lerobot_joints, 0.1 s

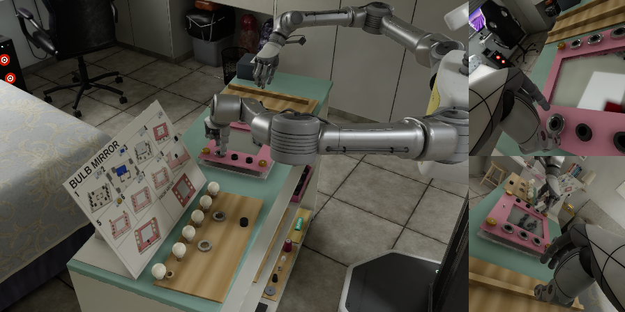R joints 71 68 -62 91 122 -55 -44, 696 -251 946, 6 16 -98, 30 94 17, 36, tips 14 25 134, 26 77 136, 6 76 135, -11 44 71. L joints 88 55 -93 98 88 -35 14, 727 125 892, 0 0 -100, -65 76 0, 28, tips 13 -18 134, 17 -76 136, 7 -47 73, -11 -45 66. Torso joints 629. Base. Camera 243 1255 1740, 29 -76 -59, -93 -36 -1
{"right_j1.pos": 71.2, "right_j2.pos": 68.0, "right_j3.pos": -61.8, "right_j4.pos": 90.7, "right_j5.pos": 122.0, "right_j6.pos": -55.3, "right_j7.pos": -43.9, "right_grip.pos": 35, "right_thumb_x.pos": 14.3, "right_thumb_y.pos": 24.6, "right_thumb_z.pos": 133.6, "right_index_x.pos": 25.6, "right_index_y.pos": 77.1, "right_index_z.pos": 135.9, "right_middle_x.pos": 6.5, "right_middle_y.pos": 76.5, "right_middle_z.pos": 134.9, "right_ring_x.pos": -10.9, "right_ring_y.pos": 43.8, "right_ring_z.pos": 71.0, "left_j1.pos": 88.3, "left_j2.pos": 55.2, "left_j3.pos": -92.8, "left_j4.pos": 97.5, "left_j5.pos": 88.0, "left_j6.pos": -35.0, "left_j7.pos": 14.3, "left_grip.pos": 27, "left_thumb_x.pos": 13.2, "left_thumb_y.pos": -17.5, "left_thumb_z.pos": 134.0, "left_index_x.pos": 16.6, "left_index_y.pos": -75.8, "left_index_z.pos": 135.7, "left_middle_x.pos": 6.8, "left_middle_y.pos": -47.2, "left_middle_z.pos": 73.3, "left_ring_x.pos": -10.6, "left_ring_y.pos": -44.5, "left_ring_z.pos": 65.6, "t1.pos": 629.3, "forward.pos": 0.0, "left.pos": 0.0, "turn_left.pos": 0.0}

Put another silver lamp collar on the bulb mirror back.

{"right_j1.pos": 71.1, "right_j2.pos": 68.0, "right_j3.pos": -61.8, "right_j4.pos": 90.8, "right_j5.pos": 121.9, "right_j6.pos": -55.1, "right_j7.pos": -43.9, "right_grip.pos": 35, "right_thumb_x.pos": 14.4, "right_thumb_y.pos": 23.9, "right_thumb_z.pos": 133.9, "right_index_x.pos": 25.5, "right_index_y.pos": 77.1, "right_index_z.pos": 135.9, "right_middle_x.pos": 6.5, "right_middle_y.pos": 77.3, "right_middle_z.pos": 135.6, "right_ring_x.pos": -10.7, "right_ring_y.pos": 43.6, "right_ring_z.pos": 70.8, "left_j1.pos": 90.0, "left_j2.pos": 59.3, "left_j3.pos": -93.0, "left_j4.pos": 101.9, "left_j5.pos": 82.4, "left_j6.pos": -37.2, "left_j7.pos": 25.5, "left_grip.pos": 38, "left_thumb_x.pos": 12.4, "left_thumb_y.pos": -11.3, "left_thumb_z.pos": 133.9, "left_index_x.pos": 16.6, "left_index_y.pos": -87.0, "left_index_z.pos": 135.7, "left_middle_x.pos": 6.8, "left_middle_y.pos": -47.2, "left_middle_z.pos": 78.3, "left_ring_x.pos": -10.7, "left_ring_y.pos": -43.7, "left_ring_z.pos": 69.3, "t1.pos": 631.7, "forward.pos": -0.1, "left.pos": 0.0, "turn_left.pos": 0.0}
